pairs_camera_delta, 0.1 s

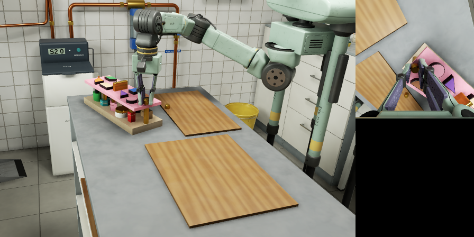R -101 -65 1184, -5 91 41, -99 -11 13, 17. Base. Camera 545, 5 -91 -41

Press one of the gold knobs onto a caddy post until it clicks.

grip=+15
